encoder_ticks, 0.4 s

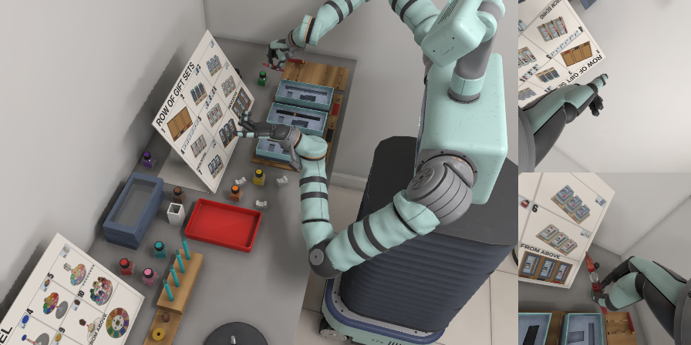R joints 86 78 -83 115 76 -84 126, 543 -286 164, 10 9 -99, 86 -52 4, 2, tips 13 30 104, 14 52 105, 5 38 53. L joints 43 27 -52 114 -48 -81 -60, 511 89 324, 37 16 91, -92 18 35, 0, tips 54 -80 67, 19 -54 80, 4 -56 85. Torso joints 238. Base. Camera 274 865 1142, 16 -59 -79, -96 -27 0
3026,2931,1103,3359,2915,1089,3479,2,13,30,104,14,52,105,5,38,53,2537,2358,1458,3347,1503,1124,1364,0,54,-80,67,19,-54,80,4,-56,85,238,0,0,2048

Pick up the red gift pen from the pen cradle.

2999,2925,1163,3380,2719,1310,3255,0,14,41,100,14,42,101,5,38,52,2563,2411,1459,3368,1559,1191,1337,0,54,-80,67,19,-54,80,4,-56,85,238,0,0,2048
